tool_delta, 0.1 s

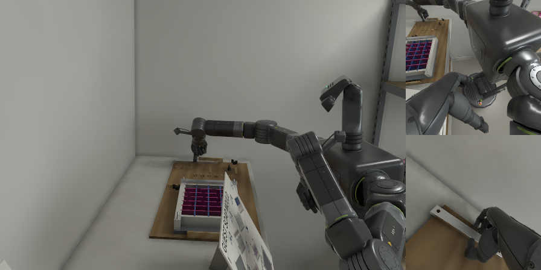R -15 641 1933, 0 100 0, 2 0 100, 18, tips 17 24 106, 17 70 107, 7 44 74, -10 40 66, -22 39 59. L 362 458 1021, 55 81 -19, 12 -30 -95, 96, tips 15 12 123, 21 -106 124, 4 -106 125, -13 -107 122, -28 -104 102. Base. Camera 659, 1 25 97, 100 -4 0

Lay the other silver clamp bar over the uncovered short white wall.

R500501511500500500500t500500500i500500500m500500499r500500499l500500500 L500500500 B500500500
